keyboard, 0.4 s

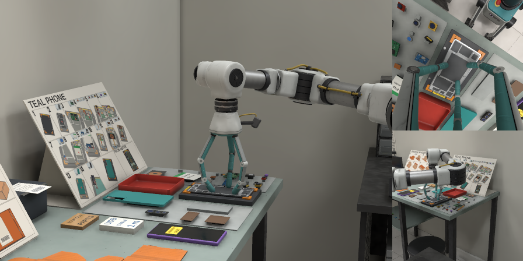R 77 450 1525, 0 100 0, -31 0 -95, 54, tips 0 -34 200, 29 17 200, -28 17 200. Base. Camera 476, 0 19 98, 100 0 0

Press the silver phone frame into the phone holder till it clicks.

> r14 w2 q2 x14 thumb 0 11 -3 index -13 -9 -4 middle 13 -9 -4
